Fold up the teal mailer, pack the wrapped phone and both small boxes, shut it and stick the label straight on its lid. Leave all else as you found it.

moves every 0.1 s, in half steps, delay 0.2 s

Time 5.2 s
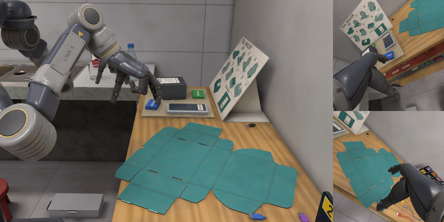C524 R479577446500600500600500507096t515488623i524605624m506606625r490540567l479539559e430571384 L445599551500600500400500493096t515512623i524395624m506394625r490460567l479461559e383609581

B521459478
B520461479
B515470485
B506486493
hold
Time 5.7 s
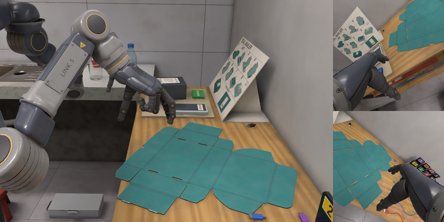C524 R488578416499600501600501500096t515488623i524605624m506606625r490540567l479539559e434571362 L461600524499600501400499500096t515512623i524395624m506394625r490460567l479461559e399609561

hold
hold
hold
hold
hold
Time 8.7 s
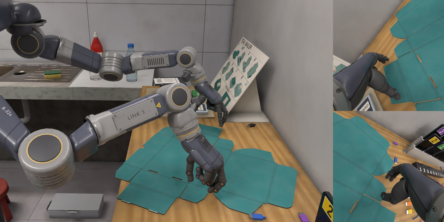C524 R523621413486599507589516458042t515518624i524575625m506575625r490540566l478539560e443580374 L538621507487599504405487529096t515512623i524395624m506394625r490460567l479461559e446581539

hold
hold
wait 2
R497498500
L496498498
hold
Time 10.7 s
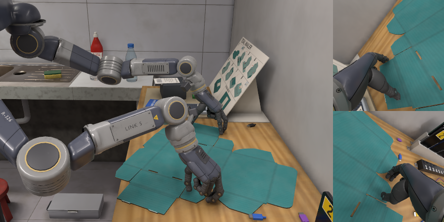C524 R522629414487599507590514458043t515518624i524577625m506575625r490540566l478539560e441585375 L538628508488599504406488531096t515512623i524395624m506392625r490460567l479461559e445584538

R497506511500484503500 L445504511500488503500
R498506513500484503500 L445502511500488503500m501504501e465528527
R498504513501482501500i501500501 L445504511500488503500e467524526
R498504513501482501500 L443504510500488503500m500504501
R498504513500482503500 L443504510500488503500m499504501
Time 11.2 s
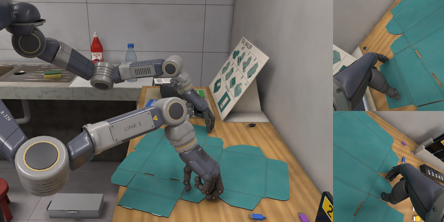C524 R522629416486599504594514469041t515518624i523574625m506575625r490540566l478539560e441584374 L525628510489599503403488522096t515512623i524394624m507392625r490460567l479461559e436593545

R497506514500482503500i501502501 L443504510501488504500
R498506513501484501500 L445502511501488504500m499504501
R497506511501484501500i501504500 L445504511500488503500m499505501
R497506511500482503500 L443504510500488503500
R498506513500482503500i502505500 L443504510501488504500
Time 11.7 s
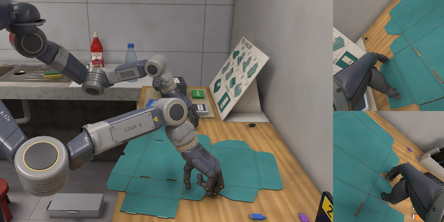C524 R523629418486599502598514484040t515518624i523572625m506575625r490540566l478539560e441584374 L511628513489599502401489511096t515512623i524394624m506393625r490460567l479461559e425601550

R498504513500484503500i502505501 L450504509500490506500
R497504511501488501500i502505501 L460504508498492504500e479510507
R497506508501492501500i501505501 L474504505500494503500m500503501e487504507
Ri501505501 L487504504e497500500
hold
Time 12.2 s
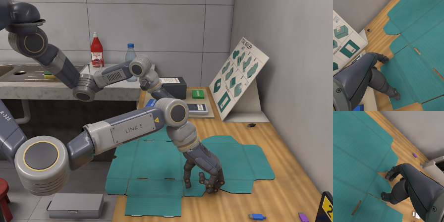C524 R523629421485599501599515498041t515518624i524574625m506575625r490540566l478539560e441584374 L498628515489599500401489502096t515512623i524394624m506394625r490460567l479461559e416607551

Ri501505501
R496506501i501505501
R497492506499498501500i501505501 L497494500t500492501i500512501m500510500
R498466513499494501500 L503478497t500488501i500515501m500512500
R497454523501484499500i500501500e513476499 L500462489500500500500t500488501i500514501m500497500
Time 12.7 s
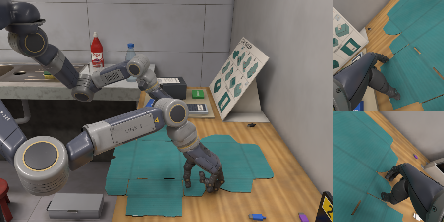C524 R523629421485599501599515500042t515518624i524575626m506575625r490540566l478539560e441584374 L497628515489599500401489501096t515512623i524395624m506394625r490460567l479461559e415607551

R485464534502474496500i499497499 L484454474499500493500t500488500i500511500m500492500
R476480539503468494500i499496499 L466460464500500486500t500487500i500512500
R475492543503466494500 L452478458500500483500t500487500i500511500
R476498542503464494500 L444492456500500483500t500497500i499500500m500503500
R476498542503464494500 L443496455500500483500t501488499i499504499m500511500r500499498l500499499e459530483
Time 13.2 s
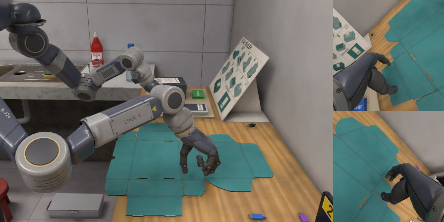C524 R520621429488599499597512520042t515518624i524576625m506575625r490540566l478539560e442581374 L493619509495600500400495501071t515492624i524418626m506394626r490460567l479461559e417606551

R478498540503464494500 L442496456500500483500t500497500i500502500m500506500r500500499l500499500
R476500539503466494500 L442496456500500483500m500511500
R475500540504466493500 L442496456500500483500t499501500m500511499l500500501
R475498540504464493500 L443496455500500483500m500511500
R478500540503464494500e503500506 L443500455500500483500m500512500e441528465
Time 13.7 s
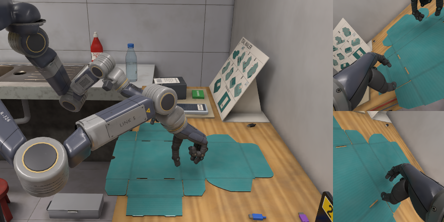C524 R515621440494600498587507549042t515518624i524575625m506575625r490540566l478539560e440584374 L480618498510599500401510500056t515484624i524422626m506403626r490460566l479460559e405616545

R479504542502466496500 L444502456499500482500t500496500i500503499m500502500e434524469
R479508542502468496500 L450504456499500482500t500500501i500500499m500502500e453510495
R481516543503466497500 L456512454500500480500t501500500i500501500m500501500e492488535
R485522542501468499500 L459520451500502480500t501491499i500504500m500508499r500500499l500500498e516478548
R489522535501476499500 L463528450500502480500t500501500i500499501m500505500r500500501l501500500e519484532
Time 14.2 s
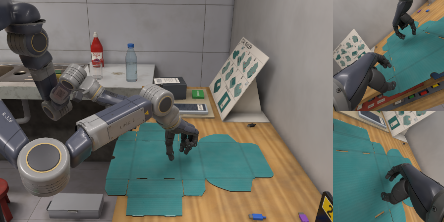C524 R509623452500600499564501577042t515518624i524575625m506575625r490540566l478539560e441586376 L465618484529596500404529500048t515483625i524423625m506416625r490460566l479461560e390622538

R492522524501484499500 L466534450500500480500i500498500m500504500r500500501e518490513
R494522511 L471540453499500482500l500500501e521492508
R496522501500498500500 L483542461499502484500e530490508
R499518499 L496538479500500489500e530490508
R499518499 L502528493500500494500e518492505
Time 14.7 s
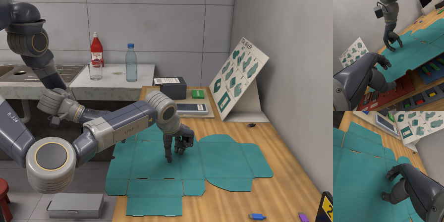C524 R507629459500600500550500586042t515518624i524575625m506575625r490540566l478539560e442588381 L457627471547588500412547500046t515483625i524422625m506423625r490460566l479461560e394618545

Rt500502500i500499500 L503514500
Rt500507500i499497500m500498500r500500498l501500498
Rt500511499i499496499m500496499r500500497
Rl501500497
Rt500509499i500496500r500500497l501500497
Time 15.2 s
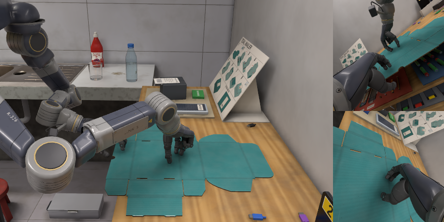C524 R507629459500600500550500587042t515518624i524575625m506574625r490540565l479539559e442588381 L457632470550586500414550500047t515484625i524422625m506423625r490460566l478461560e399616547

Rt499499500i501503501m500503501r500500502l500500502
Rt499499501i501504501r500500502l500500502 L503500500
Rt499499501i501506501l500500503
Ri500507501r500500502
hold
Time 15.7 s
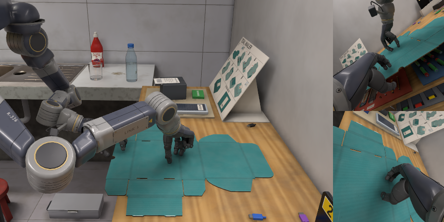C524 R507629459500600500550500587039t516518624i524571625m506574625r490540565l479539559e442588381 L458632470550587500413550500047t515484625i524422625m506423625r490460566l478461560e399617547

Ri500505501r500500501
Rt499500500 L501500501
L518500502
Rt498501500 L538498500500498500500
L542482498493502501500
Ri501505500 L537460501486508500500
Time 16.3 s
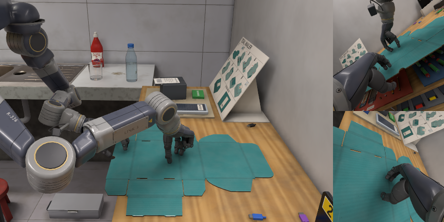C524 R507629459500600500550500587042t515518624i523574625m506575625r490540566l479539559e442588381 L461632470550587500413550500047t515484625i524422625m506423625r490460566l478461560e398617546

L534446506479512498500
L534442506470516498500t502493500
Rt501499501i500501500 L541448508467518501500t503490500
Rt503498501i500497500 L551458507469516505500t504487499
Rt504498501i500496500 L564474506473514506500t504486499
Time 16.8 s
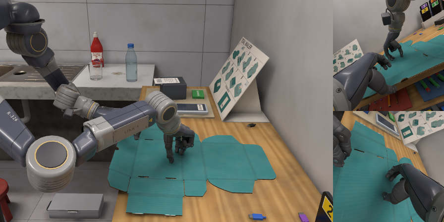C524 R507629459501600500550500587042t511520624i524579625m506575625r490540566l479539559e442588381 L469622470549586483413550500056t512493624i524422625m506423625r490460566l478461560e398615551

Rt505498501i500496500 L571490505477512508500t503485499
Rt506498501i499495500 L564500503484506507500t502486499
Rt507497501i499495500 L548510501494502506500t501488499
Ri499495500 L528510501t501489499
Rt508497501
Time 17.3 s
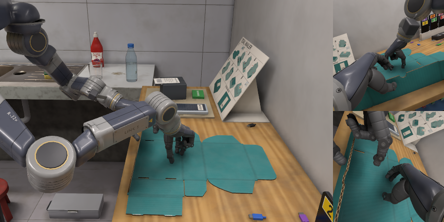C524 R507629459501600500550499587041t511520624i524577626m506575625r490540566l479539559e442588381 L485616470539582458410543500047t516485624i524422625m506423625r490460566l478461560e403608557

Rt508497501 Lt500490499
Rt509497501
Rt510497501 L503502500500498500500t499494500i500502500m500502500
Ri499497499 L500502500500500503500t498499500i500505500m500505500
Rt510496501 L496504501501504507500t499500500
L494504503501506510500t499501500i500505500m500505500
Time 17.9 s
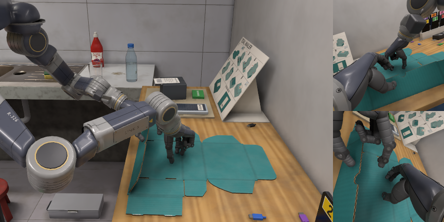C524 R508629459501600500550499587040t513520624i524575626m506575625r490540566l479539559e442588381 L487617470538582458409542500045t516482624i524422625m506423625r490460566l478461560e405608557

Ri501502500 L491504503501506513500i500505500m500505500
Ri501503501 L491506503501506516500i500505500m500505500
L491504503501508516500i500505500m500505500
Rt506495501 L491504503502508517500i500505500m500505500e528464520
L489504503504506516500i500505500m500505500e525466518
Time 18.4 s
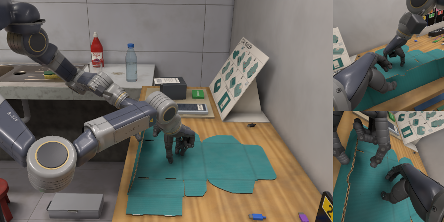C524 R508629459501600500550500587040t516520624i524574625m506575625r490540566l479539559e442588381 L485618470527586456405532504038t517484624i524431625m506431625r490460566l478461560e409603561

Ri500502500 L489506503502504514500i500505500m500505500e521472513
L489506503501504516500i500505500m500505500e518476510
Ri500503500 L491506503502504517500i500505500m500505500
Rt505494500 L490504501502504517500i500505500m500505500
L487504501502504517500i500505500m500505500
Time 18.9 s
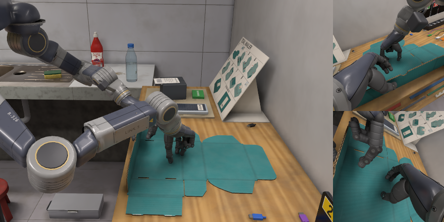C524 R508629459501600500550500587040t516519625i524574625m506575625r490540566l479539559e442588381 L482619471513589456402519510032t517485625i524437625m506438625r490460566l478461560e415595565

L487504501501502516500i500505500m500505500
L490504501501502513500i500505500m500505500
L492502500501502510500i500505500m500505500
Rt504495501 L494500500t500490499i499502499m500502499r500500499
Lt501479496i498506496m500505496r500500497l501500498
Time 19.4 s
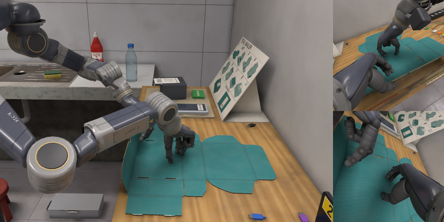C524 R508629459501600500550499587041t516519624i524575625m506575625r490540566l479539559e442588381 L478620471497590457401503513023t516484624i524446626m506446625r490460566l478461560e418590566

L499500499501500501500t502469492i497510494m499509493l501500497
Lt503470490i498511494m499510493r500500497
Rt504494502 Lt502476491i498508497m499509496r500500497l501500497
Ri501502501 L500498500i497511496m499510496r500500497
Lt502477491i496513496m498511496r500500497l500500498
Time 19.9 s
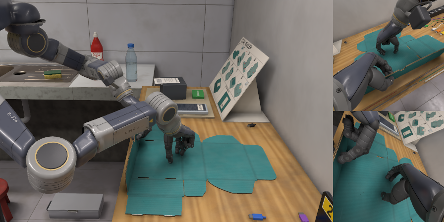C524 R508629459501600500550499587041t516519624i523575625m506575625r490540566l479539559e442588381 L477621471494591458401500513000t516467622i522453622m506454621r490460563l479461557e420589566

Rt504491501i500502500m500503500 L501500499500500503500t502476491i496514495m499512495r500500497l500500498
R494520500t504490500 L507504499501500513500t503473489l500500498
Ri500503499 L509510497501500518500r500499497l500499498
R496520498t504490500i500501500 L507522499
R496508496501502501500 L501528499t503470488l500499498
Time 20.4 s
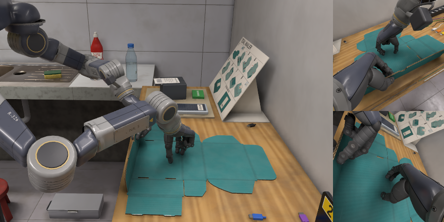C524 R508629460501600500550500587045t515518625i524577626m506577625r490540566l479539559e442588382 L478620472491590458401496513000t516469623i522457623m505457622r490461559l479460554e421588566

R497480491501504501500i500501500 Lt502471488m499510494r500499499e497504500
R493452481501508501500t501495500
R477434461501514499500t498509500i500497500m500498500r500500499
R455440444500518500500t497501499i500499500m500501500r500501500 Lr499498499l500499500
R442452434500520500500t497504499r500501500e459500434
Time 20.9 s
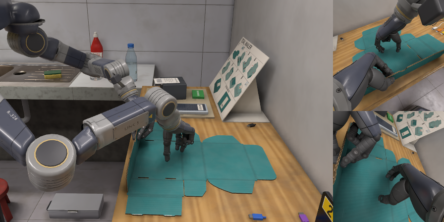C524 R507624458500600500552500585055t519508625i524579625m506578625r490540566l479539559e442586380 L479621472487590457401492513000t516470623i522458623m505458622r490459557l478459551e422587566

R438460432500520500500t498502499r500500501
R437464431500520500500t499504500
R434470431500520503500
R431482430500522503500
R434494436499522501500e433516456
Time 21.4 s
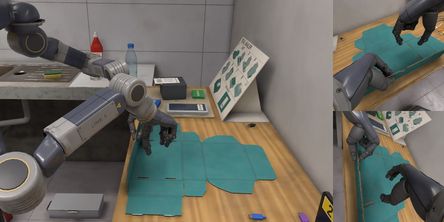C524 R492611441502600500567499574049t515514624i524578625m506579625r490540566l479539560e431587363 L479621472487590457401492513000t516470623i522458623m505458622r490457556l478458551e423587566

R446506452500516503500
R464510471500510503500
R483506488
R496502496499502501500
hold
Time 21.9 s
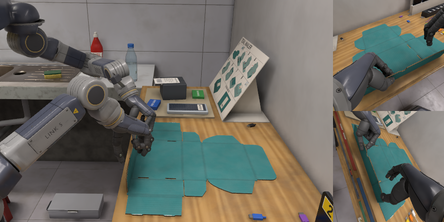C524 R476610427501600501578499562048t515516624i524578625m506579625r490540567l479539560e414592354 L479621472487590458401492513000t516470623i522458623m505458622r490457556l478458551e423587566

hold
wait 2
R501502499
R503504497
hold
hold
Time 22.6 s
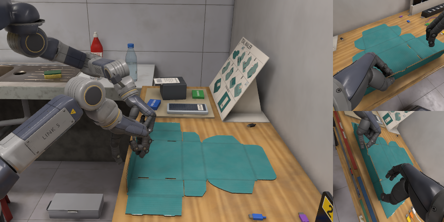C524 R476610426500600500579500562048t515516624i524578625m506579625r490540567l479539560e414593354 L479621472487590458401492513000t516470623i522458623m505458622r490457556l478458551e423587566

R499520499t500502500i500498500m500498500
R499542499t500503500r500500499
R509552497500498500500t500512498i499494499m500495499r500500497l500500498
R523550501500494500500t500503500i500498500m500499500r500500499l500499500
R539532507500482500500t500509498i500495499m500495499r500500498l500500499
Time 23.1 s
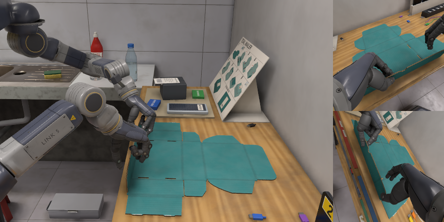C524 R476615426500600500579500562045t515517624i524577625m506577625r490540566l479539560e411595354 L479621472487590458401492513000t516470623i522458623m505458622r490457556l478458551e423587566

R548512512500472500500t500495501i500502501m500500501r500500501l500500501
R548502524500468500500t499495501e552470508
R542500535501466499500e553472515
R530498546501466499500t499497500r500500501e552478522
R517498553501468499500t499500500
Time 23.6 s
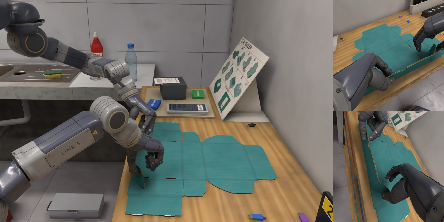C524 R486622429499600500566501575041t516519624i523574626m506574625r490540565l478539559e418594357 L479621472487590458401492513000t516470623i522458623m505458622r490457556l478458551e423587565

R501500557500468497500
R486500558500466500500t499503500
R473500553500466500500t499504500
R464500546500468500500t500505500
R462500533500474500500t501505500
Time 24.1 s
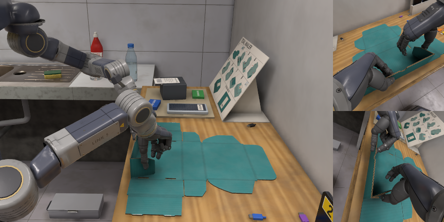C524 R489622443500600500539500592046t514514625i523575626m506575626r490540566l478539559e430590364 L479621472487590458401492513000t516470623i522458623m505458622r490457556l478458551e423587565

R473500518500484500500t502505500
R500500497501502501500e499496496
R526498478501518501500t502503499
R539492460500530500500
R538482447501536499500t501500499
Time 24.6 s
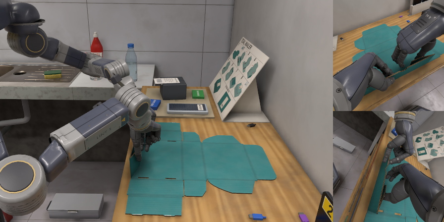C524 R482621450500600500522500598041t514519625i523575626m506575626r490540566l478539559e432590367 L479621472487590458401492513000t516470623i522458623m505458622r490457556l478458551e423587565

R527462447510534496500t501498500
R520448448516530490500t500498501
R531452446519528488500e461510471
R548460443520528486500e465510478
R562468441522526485500t500499500e472514488
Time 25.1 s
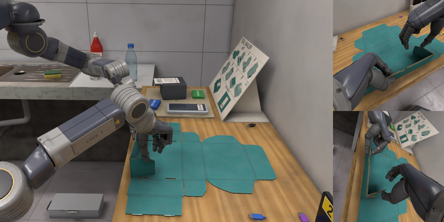C524 R491614438504600506549492587040t515520624i523575626m506575626r490540566l478539559e426590361 L479621472487590458401492513000t516470623i522458623m505458622r490457556l478458551e423587566

R569476439522524482500e477518497 L496524498
R572488439524520485500 L496512498503500500500
R575500442529516487500 L496498498
R573520447531506489500 L504480499501498504500
R566532453533498491500 L510458499500498508500
